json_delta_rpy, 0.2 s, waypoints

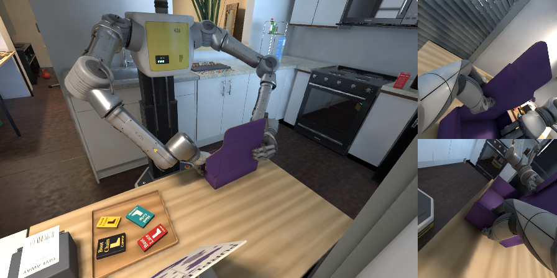R 582 -74 825, -1 1 -100, -4 100 1, 3, tips 19 52 132, 25 72 134, 6 72 135, -11 71 131. L 679 119 934, -3 -98 -18, -100 3 0, 4, tips 15 -29 133, 24 -48 134, 8 -49 134, -11 -52 132. Base. Camera 1098 -416 1397, -69 49 -53, 55 83 5

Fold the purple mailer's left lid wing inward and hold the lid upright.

{"right": {"position": {"x": -1.1, "y": -2.0, "z": -7.9}, "rotation": {"roll": -0.6, "pitch": 0.1, "yaw": -0.2}, "grip": 0.00, "thumb": {"thumb_x": 1.0, "thumb_y": 11.0, "thumb_z": -5.0}, "index": {"index_x": -1.0, "index_y": -6.0, "index_z": -1.0}, "middle": {"middle_x": 0.0, "middle_y": -3.0, "middle_z": -1.0}, "ring": {"ring_x": 0.0, "ring_y": -2.0, "ring_z": -1.0}}, "left": {"position": {"x": 0.9, "y": -0.3, "z": -0.8}, "rotation": {"roll": 0.0, "pitch": -0.1, "yaw": 0.0}, "grip": 0.00, "thumb": {"thumb_x": 3.0, "thumb_y": -30.0, "thumb_z": -9.9}, "index": {"index_x": -5.4, "index_y": 15.7, "index_z": -8.6}, "middle": {"middle_x": -1.7, "middle_y": 6.2, "middle_z": -3.2}, "ring": {"ring_x": 0.0, "ring_y": 0.2, "ring_z": 0.0}}}
